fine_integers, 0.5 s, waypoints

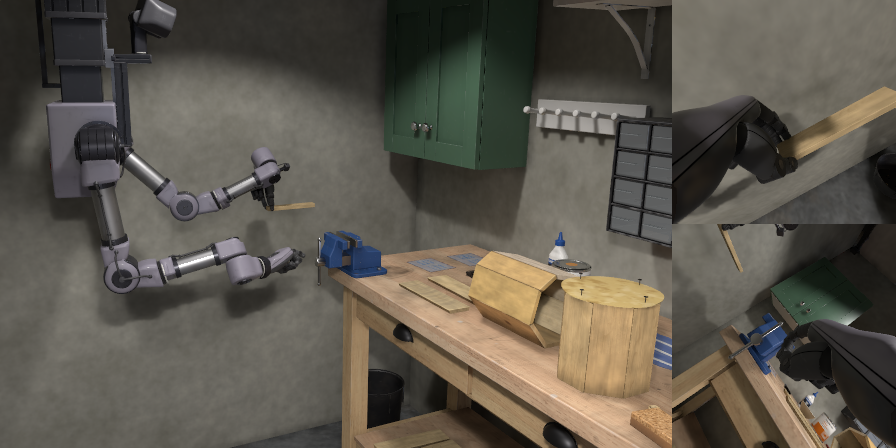R 589 -150 933, 77 16 -61, 45 53 71, 0, tips 33 78 94, 26 110 121, 5 41 64, -11 38 59, -27 36 54. L 600 331 1045, 21 3 -98, 11 -99 -1, 24, tips 15 -28 124, 22 -67 125, 5 -66 125, -12 -43 56, -28 -40 51. Base. Camera 119 -2039 1531, 29 93 -22, 96 -30 1
58886,-14998,93282,10370,20867,7046,0,3252,7773,9435,2643,10978,12088,500,4051,6387,-1124,3773,5892,-2683,3613,5446,60046,33141,104470,-31007,-1675,-3253,2399,1529,-2764,12403,2226,-6690,12502,500,-6634,12500,-1178,-4288,5556,-2777,-4026,5056,0,0,0

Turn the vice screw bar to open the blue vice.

63457,-11695,84745,10277,20313,7304,0,3313,7796,9476,2627,10968,12090,500,4053,6379,-1075,3780,5883,-2682,3615,5439,60073,33175,104507,-31004,-1674,-3272,859,1826,-5501,11394,2125,-5276,12083,500,-5029,11877,-1156,-4204,5621,-2752,-4017,5073,0,0,0
